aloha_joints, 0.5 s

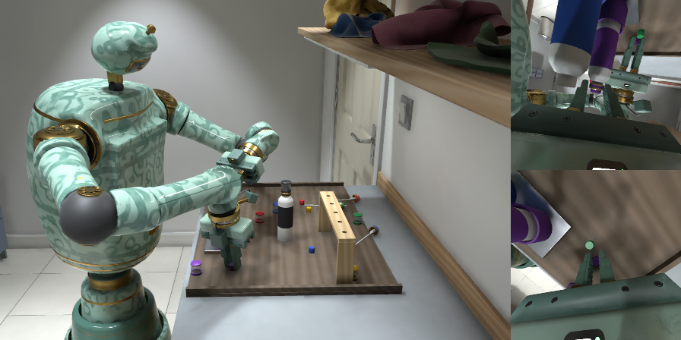R joints 92 52 -93 119 -121 87 -33, 435 -175 25, 6 20 -98, 96 -26 0, 13. L joints 65 22 -56 109 124 -75 -18, 377 -80 154, -30 -85 -43, 94 -34 1, 28. Torso joints 302. Base. Camera 715 -1079 570, -23 92 -32, 97 24 0
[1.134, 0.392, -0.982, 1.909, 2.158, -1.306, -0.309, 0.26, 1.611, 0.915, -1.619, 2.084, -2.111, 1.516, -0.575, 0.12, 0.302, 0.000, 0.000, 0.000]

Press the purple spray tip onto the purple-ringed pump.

[1.150, 0.404, -0.975, 1.908, 2.184, -1.320, -0.303, 0.32, 1.611, 0.914, -1.619, 2.083, -2.110, 1.516, -0.575, 0.00, 0.302, 0.000, 0.000, 0.000]
